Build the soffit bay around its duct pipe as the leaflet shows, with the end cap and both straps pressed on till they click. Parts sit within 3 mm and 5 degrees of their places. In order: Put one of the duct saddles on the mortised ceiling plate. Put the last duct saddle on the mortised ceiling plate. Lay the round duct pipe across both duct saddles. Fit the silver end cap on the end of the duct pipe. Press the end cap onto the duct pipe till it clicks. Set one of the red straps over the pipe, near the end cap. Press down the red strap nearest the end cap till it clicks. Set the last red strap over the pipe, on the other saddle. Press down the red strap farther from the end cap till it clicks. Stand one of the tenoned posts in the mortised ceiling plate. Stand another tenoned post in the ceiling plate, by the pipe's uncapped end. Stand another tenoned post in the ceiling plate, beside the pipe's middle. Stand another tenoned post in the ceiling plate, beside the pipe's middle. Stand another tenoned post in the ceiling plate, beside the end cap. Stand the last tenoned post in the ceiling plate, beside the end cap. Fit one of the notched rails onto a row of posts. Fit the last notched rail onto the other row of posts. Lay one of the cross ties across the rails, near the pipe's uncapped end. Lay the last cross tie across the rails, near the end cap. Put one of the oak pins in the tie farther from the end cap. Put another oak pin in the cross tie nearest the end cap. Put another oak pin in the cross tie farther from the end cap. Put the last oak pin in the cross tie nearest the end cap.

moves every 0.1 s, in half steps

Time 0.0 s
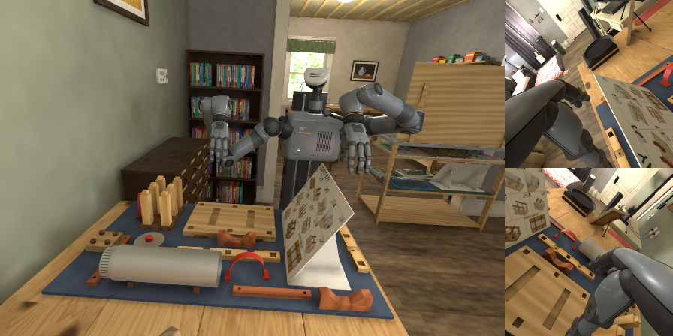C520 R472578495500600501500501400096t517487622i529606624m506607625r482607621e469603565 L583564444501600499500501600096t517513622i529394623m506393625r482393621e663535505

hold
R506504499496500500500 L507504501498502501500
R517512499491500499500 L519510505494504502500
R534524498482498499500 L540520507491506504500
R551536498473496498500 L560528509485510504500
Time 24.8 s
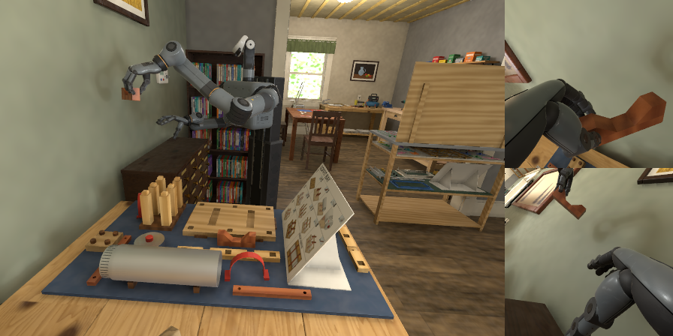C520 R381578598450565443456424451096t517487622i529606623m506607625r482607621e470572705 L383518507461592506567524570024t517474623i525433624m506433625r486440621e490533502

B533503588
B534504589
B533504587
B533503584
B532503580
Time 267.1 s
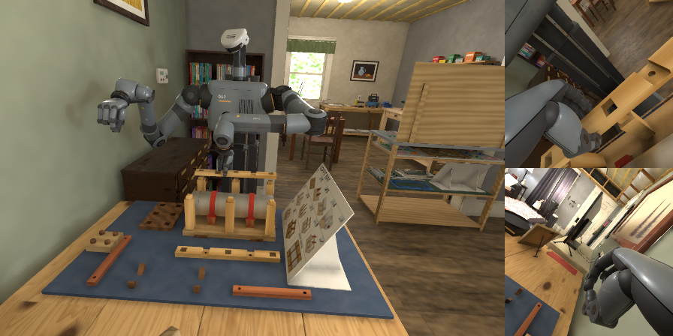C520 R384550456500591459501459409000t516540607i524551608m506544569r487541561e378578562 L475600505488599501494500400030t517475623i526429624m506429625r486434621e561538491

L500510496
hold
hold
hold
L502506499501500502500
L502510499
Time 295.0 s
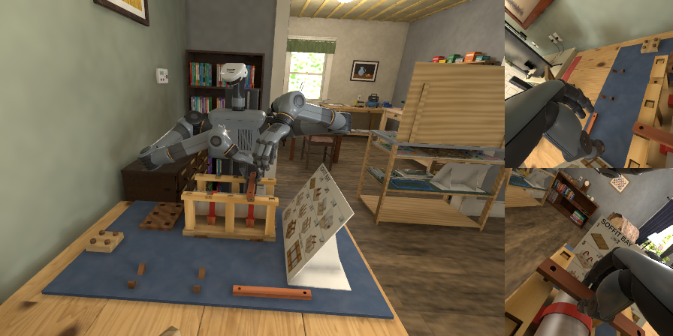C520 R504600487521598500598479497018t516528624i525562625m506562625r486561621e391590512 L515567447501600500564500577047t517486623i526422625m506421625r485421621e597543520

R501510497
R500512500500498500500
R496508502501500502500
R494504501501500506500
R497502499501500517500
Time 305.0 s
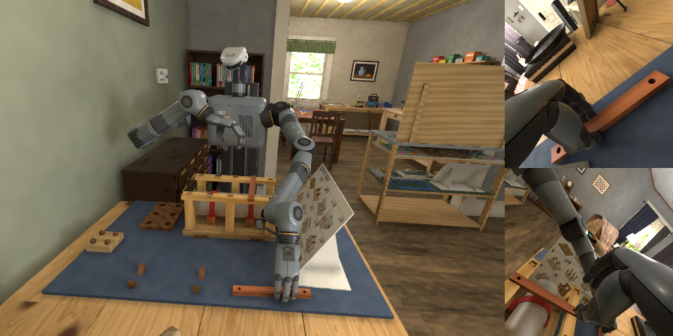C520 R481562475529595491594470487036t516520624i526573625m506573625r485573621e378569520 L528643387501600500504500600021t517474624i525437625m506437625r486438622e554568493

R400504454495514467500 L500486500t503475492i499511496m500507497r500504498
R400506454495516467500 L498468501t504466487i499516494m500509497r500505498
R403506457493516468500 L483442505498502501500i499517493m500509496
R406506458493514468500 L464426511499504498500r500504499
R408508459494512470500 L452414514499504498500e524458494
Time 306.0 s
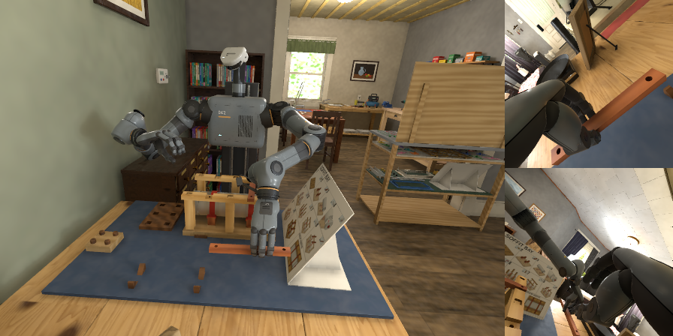C520 R435567453569566469560425474036t516520624i526573625m506573625r485573621e376591550 L509609392502600499510501599018t517471623i525437625m506437624r486438621e563553491

R487512495 L444418537500516500500
L443424549498522501500
L446432561499530503500e525470507
L448442570500536504500e531470511
L450452580498540505500
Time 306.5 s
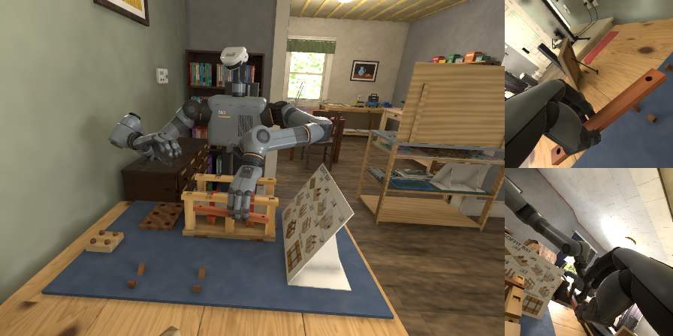C520 R434569452570564469559423474036t516520624i526573625m506573625r485573621e377592551 L494589406501600497532503595018t517471623i525437625m506437624r486438621e568545492

L453462588498544505500
L458472594498550505500
L461480597499552507500
L464488598499554507500
L465490600497556508500e531492521
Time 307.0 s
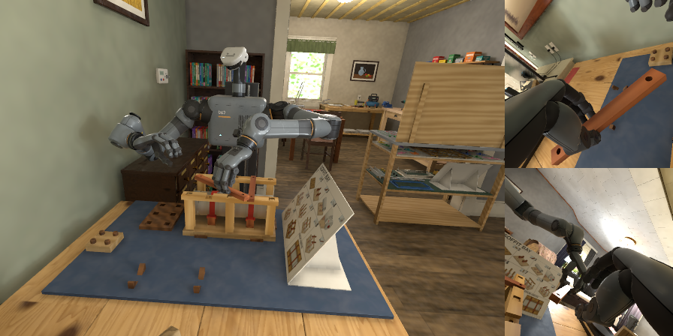C520 R434569452570564469559424474036t516520624i526573625m506573625r485573621e377592551 L482582431494600495570508571018t517471623i525437625m506437624r486438621e578543498

L467494601497556508500e528490520
L466494602499554509500t502469488r500505498
L465494600499554509500
L466492597499554507500
L468502597499552507500
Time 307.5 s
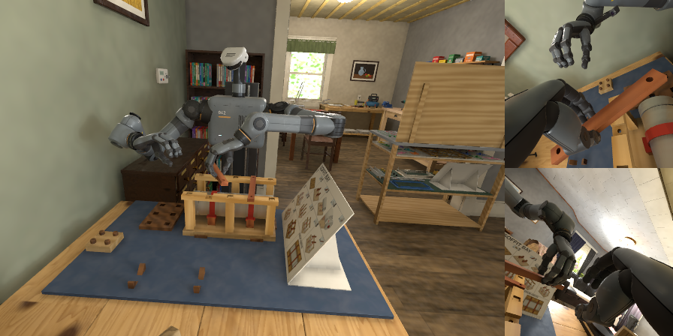C520 R434569452570564469559424474036t516520624i526573625m506573625r485573621e377593551 L472580458486599497595515528018t517471623i525437624m506437624r486438621e583542502

L471512589499548507500
L475530574499542507500
L480546554500532504500
L487548532501518502500e495522498
L493538514501508502500e497510499
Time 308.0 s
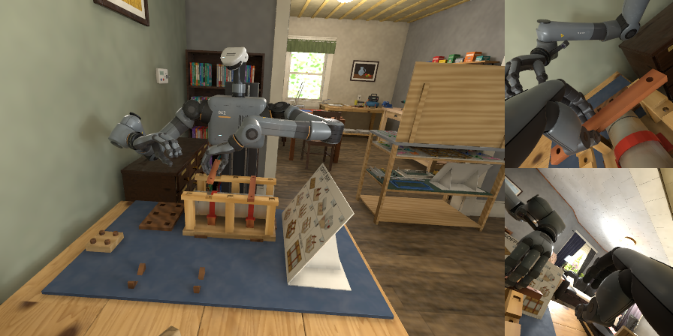C520 R434569452570565469559424474036t516520624i526573625m506573625r485573621e377592551 L466589476481598501598519495018t517471623i525437624m506437624r486438621e582548502

L498522505e501510502
Le501508502
hold
hold
L500498500
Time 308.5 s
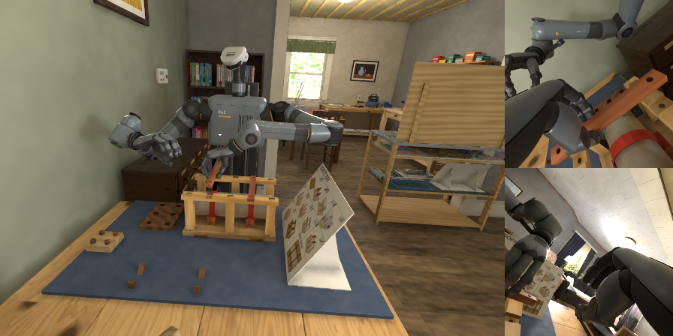C520 R434569452570565469559424474036t516520624i526573625m506573625r485573621e377592551 L466592476481598501598519494018t517471623i525437624m506437624r486438621e582550502

R500490500e500494500 L500490500e500488500
R500474500e500478500 L500474500e500472500
R501458502e500462500 L500458500e500460500
R501448502e499454498 L501448502e500454500
R500448500e499454498 L501450502e500454500
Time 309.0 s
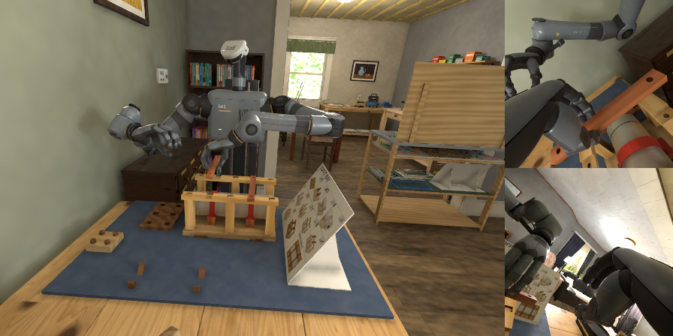C520 R434559452570564469559424474036t516520624i526573625m506573625r485573621e377585551 L466582477481598501598519494018t517471623i525437624m506437624r486438621e582542502

R500450500e499454498 L502452499e500454500
R500456500e501456502 L501456497e500456500
R500466500e502460504 L500464500e500460500
R500480500e502470506 L501478502e500470500
hold
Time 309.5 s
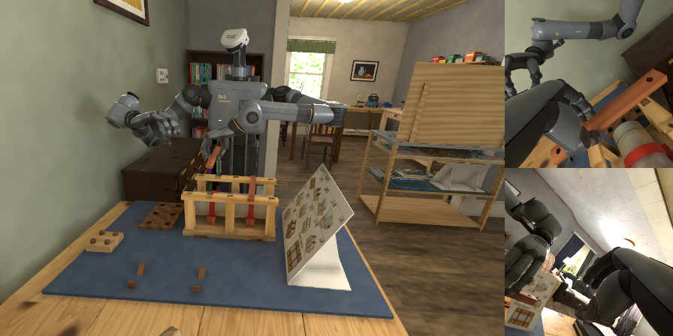C520 R434550452570565469559424474036t516520624i526573625m506573625r485573621e377574551 L466573476481598501598519494018t517471623i525437624m506437624r486438621e582531502

hold
hold
hold
hold
R501498502 L498514501
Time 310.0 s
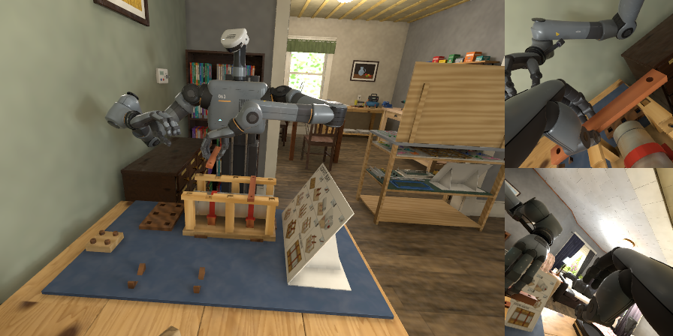C520 R434550452570564469559424474036t516520624i526573625m506573625r485573621e377574551 L466573476481598501598519494018t516471623i525437624m506437624r486438621e582531502

L498534501
L500556500
L500572500
L500578500
L500574500
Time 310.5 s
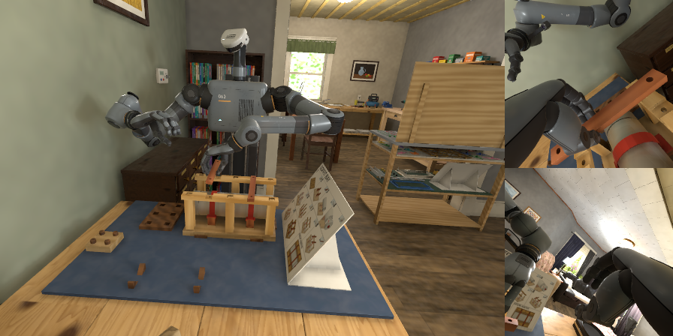C520 R434550452570565469559424474036t516520624i526573625m506573625r485573621e377574551 L466590476481598502598519494018t516471623i525437624m506437624r486438621e581538503

L498558501
L501540502
L500522500
hold
hold
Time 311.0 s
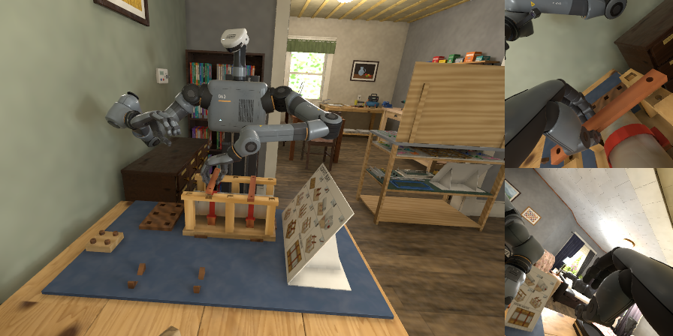C520 R434550452570565469559424474036t516520624i526573625m506573625r485573621e377574551 L466598476481598501598519494018t516471623i525437624m506437624r486438621e580543504

hold
L500504500498502501500
L500508500496504502500
L500510500496504502500
L501512497498504501500
L501514497499504503500
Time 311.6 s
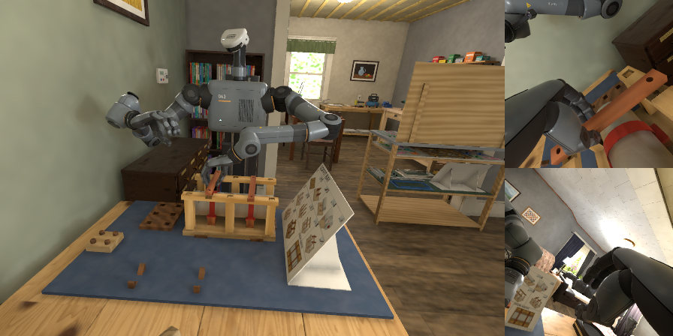C520 R434550452570565469559424474036t516520624i526573625m506573625r485573621e377574551 L466600476480598500598520491018t516471623i525437624m506437624r486438621e580544504

L500512500
L503508501499500498500
L506504499499500494500
L503502501499500483500e486482482
L496502502500500474500
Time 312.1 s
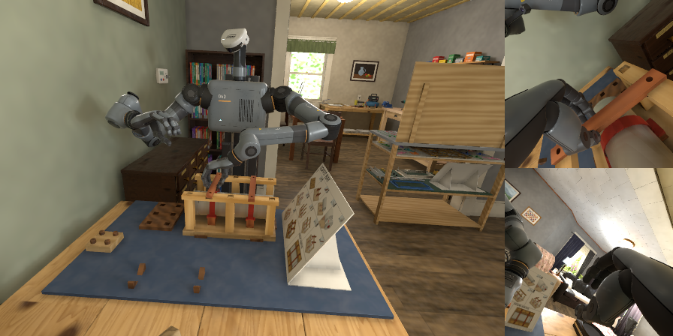C520 R434550452570565469559424474036t516520624i526573625m506573625r485573621e377574551 L467603476485599500598515490018t517471623i525437624m506437624r486438621e579543503

L492504501498500475500
L491506499498500481500
L496506500500500489500
L500506500499500494500
hold
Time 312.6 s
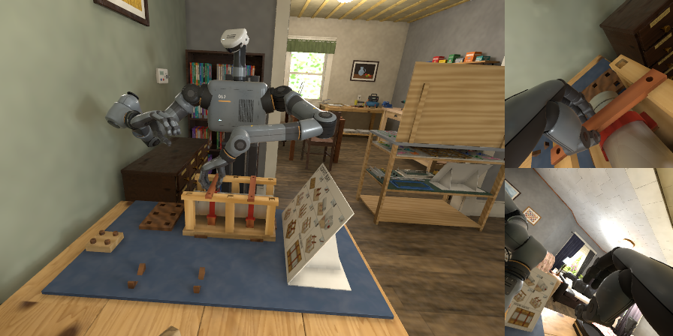C520 R434550452570565469559424474036t516520624i526573625m506573625r485573621e377574551 L465604476500600499599500490018t516471623i525437624m506437624r486438621e573541498

hold
hold
R498510490503504501500t501503500i500498500m500499500r500498500 Lt502484496i499509498m500504499r500503499
R493520479506510504500t501507499i500495499m500498499 Lt500499500i500500501m500501500r500500501
R487536464511516506500t500502500i500498500 Lt500501500i500499500m500499500r500499500
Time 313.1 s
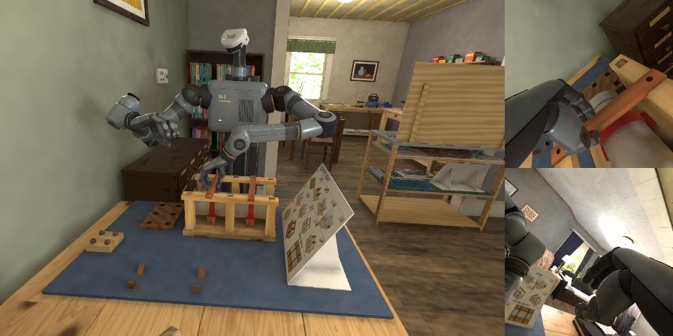C520 R433553450568566468559425470032t517523624i526571625m506573625r485572621e377574551 L465604476500600498599499490020t517473624i525436625m506437625r486438621e573541498

R481550451515520509500m500499500 Lt500501500i500499500m500498500r500498500
R477564442518526512500 Lt500501499i500498499r500498499
R471572438521530513500 Lt500502500i500498500m500497500r500497500
R467576443522532515500 Lt500508500i501491500m500492500r499491500
R462580447522534515500 L501496502t500506500i501492500
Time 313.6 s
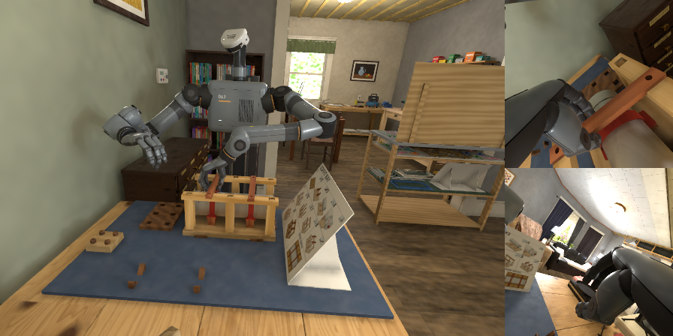C520 R426570435552578466556439444031t517523624i526571625m506572625r485571621e375571548 L466604476500600499599499490028t517477624i525431625m506432625r486433621e573542498

R458582453523536514500 L501484502i500496500
R453584457524536516500 L504470498500498500500t501500500
R449584463522536516500 L519456488500488500500t500499500r500499500
R446586471522536516500 L538446477500478500500
R444586481524536516500 L554438468500470500500
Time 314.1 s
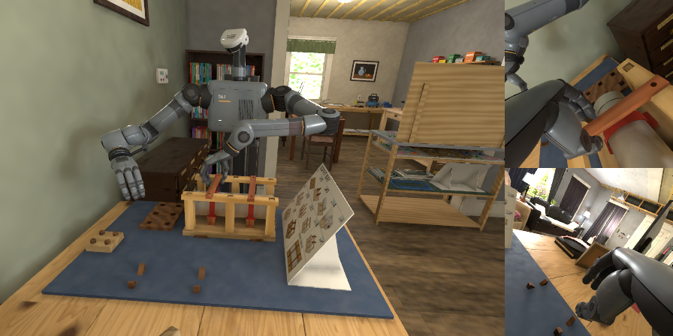C520 R412594425531591472541461417031t517523624i526571625m506572625r485571621e375570545 L470595473500600498600500498036t517480624i526427625m506427625r485427621e577537500

R442584486524536516500 L564434462500464500500
R439584494524536516500 L567432458500462500500
R436584499522534516500 L567432458500462500500
R435584506522534516500 L568434460500462500500
R434580513522532516500 L568434460500462500500e538450538
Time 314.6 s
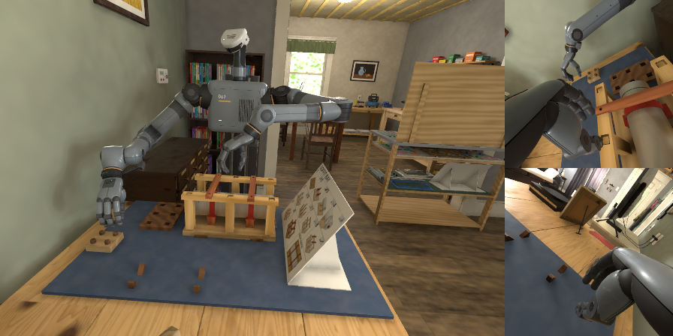C520 R394616424511599487515485402031t517523624i526571625m506572625r485571621e379573543 L488577463500600498594500533036t517479624i526427625m506427625r485427621e591526509

R440572517521528513500 L566432461500462500500e528450536
R446562517518526512500 L567430458500462500500e527454536
R461544515513518510500 L567432458500462500500
R474528511507512506500 L565434459500462500500
R487514506 L560440463500466500500
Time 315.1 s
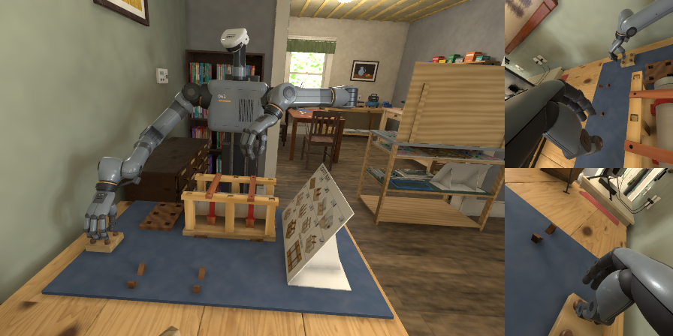C520 R382630428500600500497500400031t517523624i526571625m506572625r485571621e382574542 L505559452500600498577501564036t517479624i526427625m506427625r485427621e598514519

R496504502501502502500 L552448469500472500500
L536462478502478499500
L522476486502486499500
L511488491499494498500
hold
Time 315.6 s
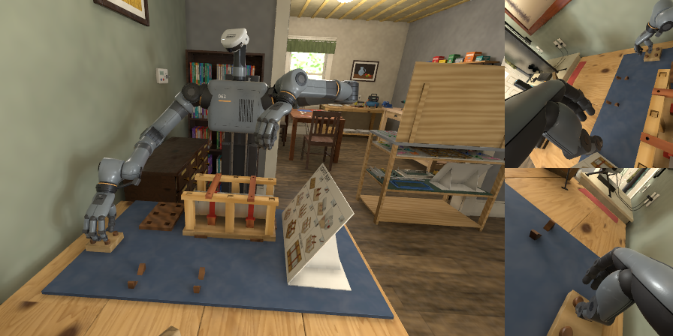C520 R381631429500600500496500400031t517523624i526571625m506572625r485571621e382575542 L515550446501600498565501576036t517479624i526427625m506427625r485427621e599510523

hold
L501502502500500500500
R498500501
R497508503
R495518504502498499500
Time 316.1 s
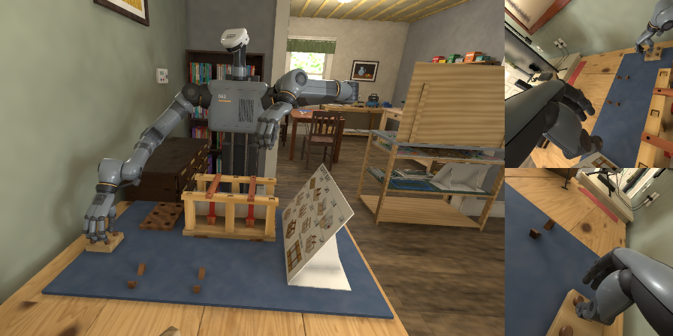C520 R381632429500600500496500400031t517523624i526571625m506572625r485571621e382575542 L515550446501600498564501576036t517479624i526427625m506427625r485427621e599510523

R497526503
R496528502502500499500
R498526501
R500520500
R503512501
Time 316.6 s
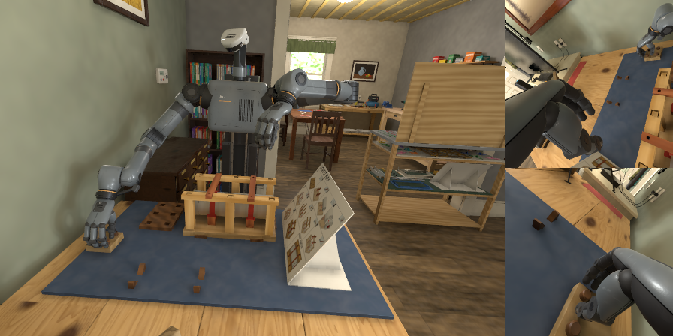C520 R380639429500600501496501400031t517523624i526571625m506572625r485571621e383575541 L515550446501600498564501576036t517479624i526427625m506427625r485427621e599510523

hold
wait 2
Rt501505500i499494500m500495500r500495500
hold
Ri499494500m500495500r500494500
Rt500505500i499494500m500499500r500494500
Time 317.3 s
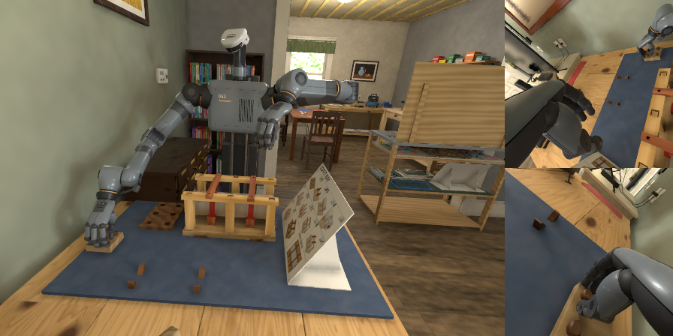C520 R380639429500600501496501400023t517527624i525565625m506568625r486566621e384576541 L515550446501600498564501576036t517479624i526427625m506427625r485427621e599510523

R498502501t500504500i500499500r500494500
Rt500505500r501494500
Rt500506500r501494500
Ri500499499r501494500
Rt500506499r501494500
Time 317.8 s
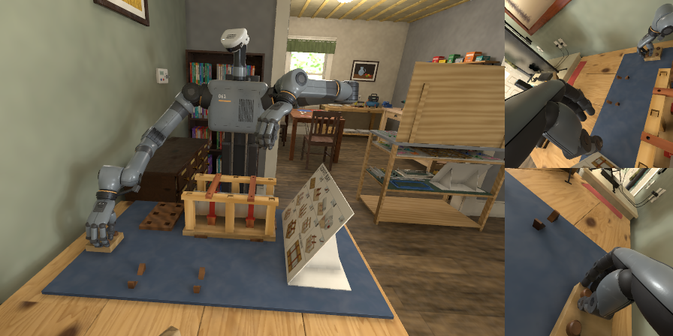C520 R380638429500600501496501400018t517532624i525565625m506568625r487557621e384576541 L515550446501600498564501576036t517479624i526427625m506427625r485427621e599510523

Rt500507499r500495500
Rt500505498i500497499m500498499r500505500
Rt501510497i500494499m500497499
Rt502516494i499491497m500495498
hold
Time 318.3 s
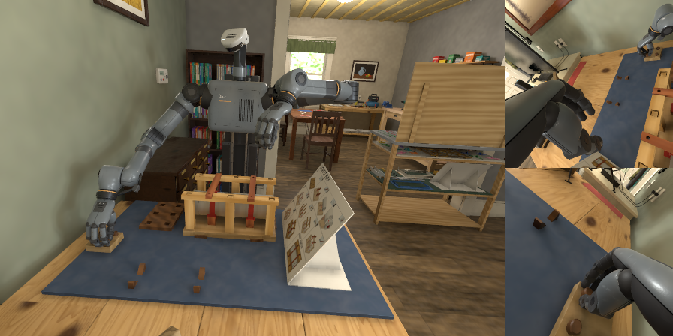C520 R380639430500600502496502400010t517536623i525562624m506565624r486559621e383576541 L515550447501600498565501576036t517479624i526427625m506427625r485427621e599510523

R499492498t502516495
R498476496t502515495
R500454496i499492498
R506432498m500497499
R530430500m500496499
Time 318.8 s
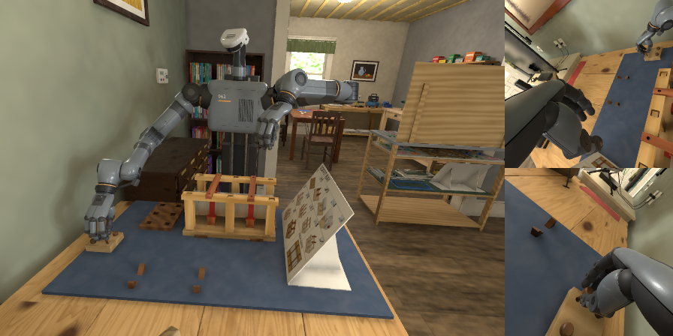C520 R381630429500600501496501400009t516538623i525562624m506566624r486560621e381574542 L515550446501600498564501576036t517479624i526427625m506427625r485427621e599510523

R567442499t503511496i499492498m500496499
R596456500t503512495i499491497 L500500500
R606462498
R608466497t503513496m500495499r500499499
R608466499
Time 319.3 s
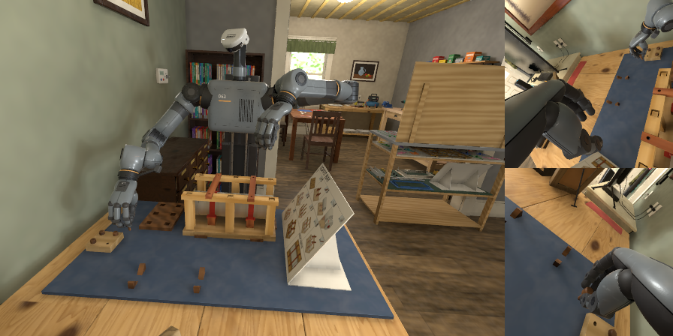C520 R405618429500600501496501400009t516538622i525562624m506565624r486559621e385577540 L515550446501600498564501576036t517479624i526427625m506427625r485427621e599510523

R607466502
R608468503
R607468506
R607466511e536506472
R607466517e536504472
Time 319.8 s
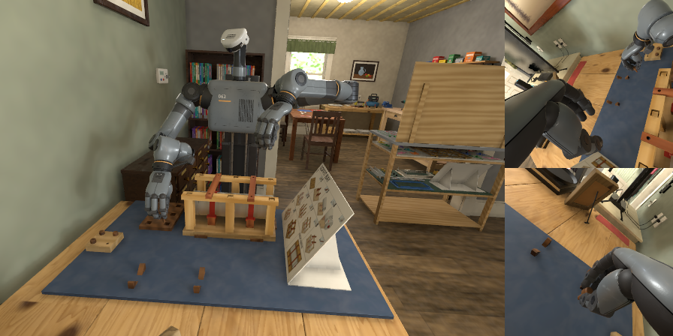C520 R434609430500600501496501400009t517538623i525562624m506565624r486559620e395580534 L515550446501600498564501576036t517479624i526427625m506427625r485427621e599510523

R605468522
R604468525
R602468530
R600468535
R599468538
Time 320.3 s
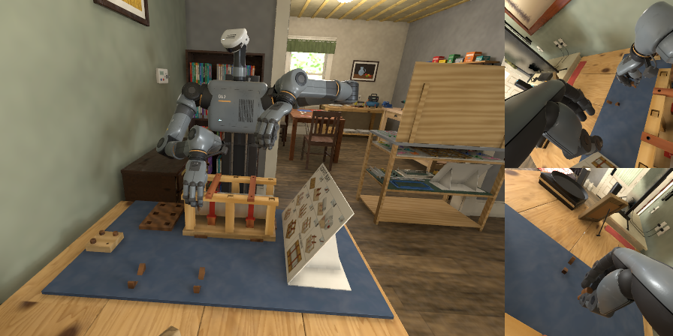C520 R462600438500600501496501400009t517538623i525562624m506565624r486559620e408581528 L515550446501600498564501576036t517479624i526427625m506427625r485427621e599510523

R598468541
R595470544
R593470545e538488473
R591472546e519470457
R586478543502500499500e513456449
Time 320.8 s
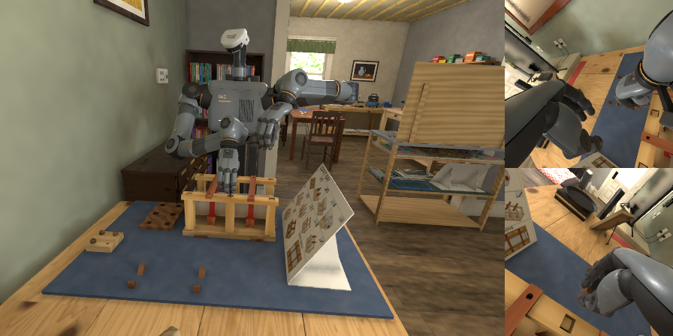C520 R488592450500600501496501400009t517538623i525562624m506565624r486559620e419579520 L515550446501600498564501576036t517479624i526427625m506427625r485427621e599510523

R581484541e513452449
R567494534e516462461
R547506523e514478477
R527510512e508488488
Rt502511496i499492498m500496498e502494495
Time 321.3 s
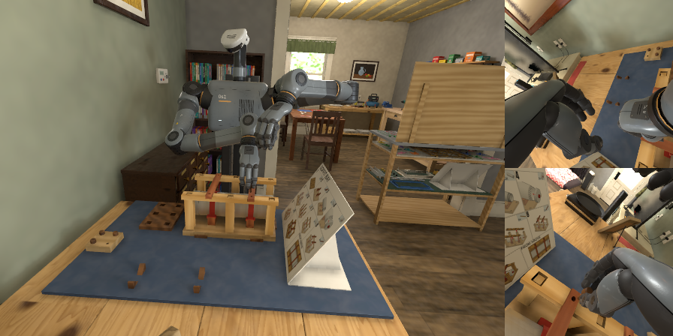C520 R503591457500600501496501400009t517538623i525562624m506565624r486559620e422570512 L515550446501600498564501576036t517479624i526427625m506427625r485427621e599510523

R501500502t502508497i500494498m500497498
R498500501
Rm500497499
R500502500496500502500
R503508501492500501500
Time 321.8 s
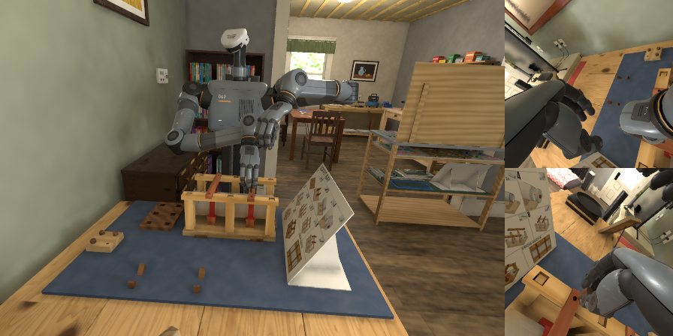C520 R503592457500600501496501400009t517537623i525562624m506565624r486559620e422570512 L515550446501600498564501576036t517479624i526427625m506427625r485427621e599510523

R503512501488500503500
R502514504486500504500
R501512502490500502500
hold
R500502500498500501500
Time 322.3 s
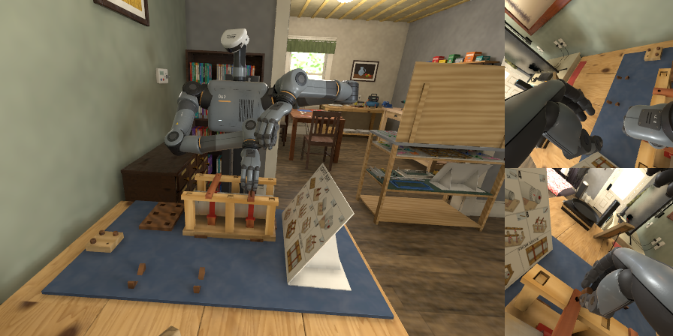C520 R504594457498600492496492400009t517537623i525562624m506565624r486559620e421571512 L515550446501600498564501576036t517479624i526427625m506427625r485427621e599510523

hold
hold
R501504502
R501510502502500499500
R501514502
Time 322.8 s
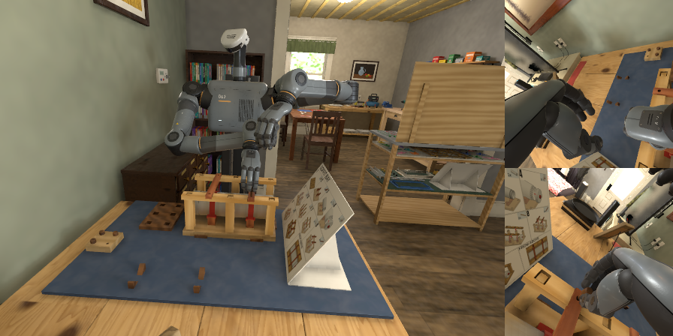C520 R504595458498600492496492400009t517537623i525562624m506565624r486559620e421571513 L515550446501600498564501576036t517479624i526427625m506427625r485427621e599510523

R500514500
R500514500
R501516502
R501516502
R501512502
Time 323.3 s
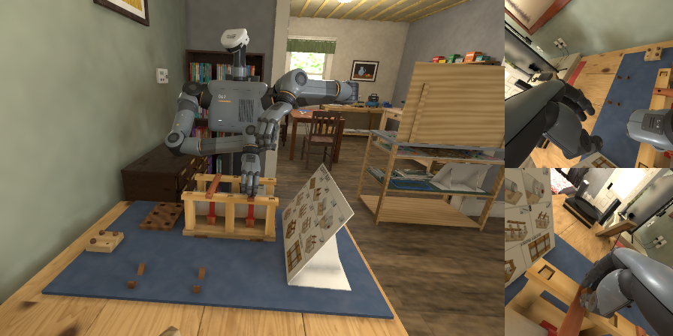C520 R504600458498600492496492400009t517537623i525562624m506565624r486559620e421573514 L515550446501600498564501576036t517479624i526427625m506427625r485427621e599510523

R500506500
hold
R500502500
hold
Rt501506498i500495499m500498499
Rt500502500i500498500m500499500
Rt500499500i500501500m500501500
